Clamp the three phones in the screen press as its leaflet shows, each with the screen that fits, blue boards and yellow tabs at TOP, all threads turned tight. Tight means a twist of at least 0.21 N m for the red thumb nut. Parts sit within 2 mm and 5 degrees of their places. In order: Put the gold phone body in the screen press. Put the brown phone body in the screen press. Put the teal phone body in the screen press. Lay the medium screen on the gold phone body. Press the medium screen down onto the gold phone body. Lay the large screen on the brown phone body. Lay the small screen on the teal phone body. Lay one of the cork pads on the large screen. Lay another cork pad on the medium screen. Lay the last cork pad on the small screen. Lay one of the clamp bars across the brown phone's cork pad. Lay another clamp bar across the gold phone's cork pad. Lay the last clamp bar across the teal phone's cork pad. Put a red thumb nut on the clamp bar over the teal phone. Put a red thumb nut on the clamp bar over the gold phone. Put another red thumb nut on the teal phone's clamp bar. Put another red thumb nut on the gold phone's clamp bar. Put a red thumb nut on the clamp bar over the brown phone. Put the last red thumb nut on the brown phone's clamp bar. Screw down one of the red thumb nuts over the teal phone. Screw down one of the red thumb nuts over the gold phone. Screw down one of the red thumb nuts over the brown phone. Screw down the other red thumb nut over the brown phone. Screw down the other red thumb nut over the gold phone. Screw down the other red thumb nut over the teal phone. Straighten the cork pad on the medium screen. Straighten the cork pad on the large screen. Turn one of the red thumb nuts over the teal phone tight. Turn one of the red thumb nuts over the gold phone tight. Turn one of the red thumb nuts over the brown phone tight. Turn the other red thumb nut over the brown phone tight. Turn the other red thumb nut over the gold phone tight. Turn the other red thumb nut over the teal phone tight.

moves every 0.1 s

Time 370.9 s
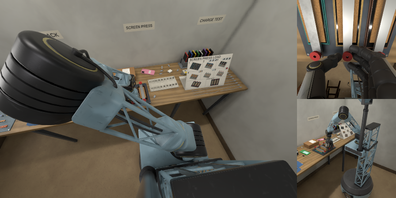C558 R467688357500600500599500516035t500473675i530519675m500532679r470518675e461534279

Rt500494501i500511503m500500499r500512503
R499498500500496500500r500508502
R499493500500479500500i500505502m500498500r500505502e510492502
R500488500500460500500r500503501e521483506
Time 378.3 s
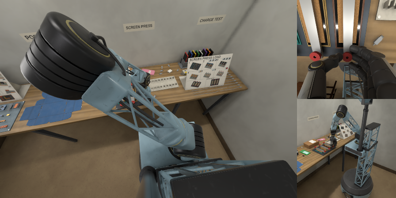C558 R492688363500600500599500511025t500478675i530516676m500526678r470517676e464533289

R500500500500513500500i500495498m500483495r500495499
R502500500t500517494
Rt500516494i500499500
Rt500515494
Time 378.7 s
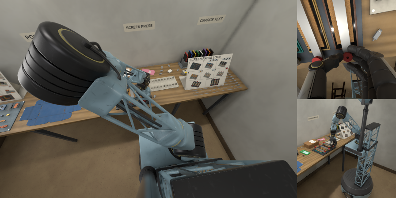C558 R492688363500600500600500500024t500479675i530511674m500526679r470512675e462535289

R502500500500513500500m500483495r500501500
R501500499499529500500t500514495i500501501
R501500499499527500500e487512494
R501500499500513500500t500513495i500501500m500483495
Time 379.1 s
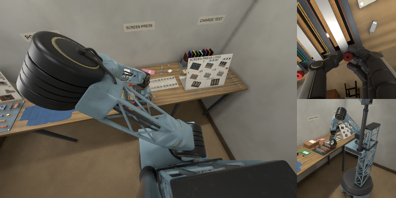C558 R492688363501600500596499472025t500478675i530512675m500527679r470513675e459538287

Rr500501501
Rm500483495
R501500500500502501500
R501500500500514501500
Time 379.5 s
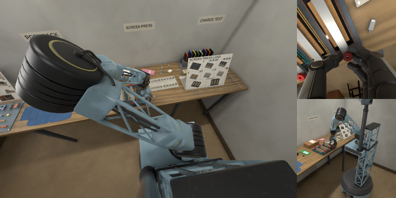C558 R492688363500600500595500469025t500478675i530512675m500527679r470514676e458538286

R501500499500532500500e486514493
R501500500500542500500t500513495
R502500501500544500500e482520492
R503500501499544500500
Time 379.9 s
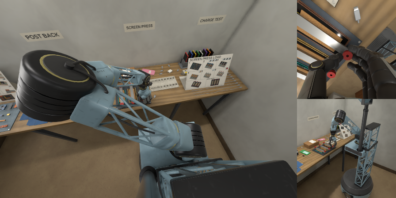C558 R491688363500600500565500424024t500478675i530512675m500525679r470514676e452545282

R501500499499536500500
R501500500500519500500
Rm500487496
hold
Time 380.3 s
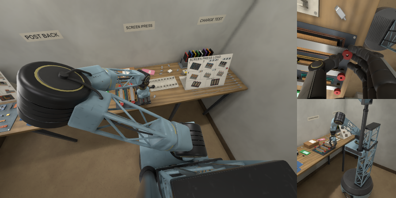C558 R491688363500600500537500407022t500478675i530512675m500524678r470514676e449548281

hold
R504500500500518500500t500512496e492510497
R503500500500533500500e487516494
R503500499500524499500
